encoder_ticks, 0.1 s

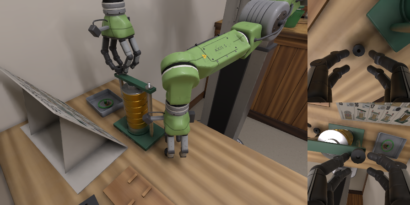R joints -12 11 75 17 133 129 -141, 580 -90 240, 0 0 -100, 29 -96 0, 35, tips 18 -26 147, 18 25 147, -18 25 146, -18 -25 146. L joints -6 13 39 32 31 -101 89, 573 143 42, 0 0 -100, -63 -78 0, 38, tips 19 27 147, 18 -27 147, -18 -27 146, -18 27 147. Torso joints 833. Camera 830 355 464, -51 -61 -60, -75 66 -3
1908,2175,2898,2246,3563,3520,444,35,18,-26,147,18,25,147,-18,25,146,-18,-25,146,1974,2198,2493,2410,2403,896,3063,38,19,27,147,18,-27,147,-18,-27,146,-18,27,147,833

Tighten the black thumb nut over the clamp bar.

1913,2178,2907,2226,3570,3508,287,17,18,-17,147,18,17,147,-18,17,146,-18,-17,146,1974,2199,2486,2418,2404,893,3064,38,19,27,147,18,-27,147,-18,-26,147,-18,27,147,834
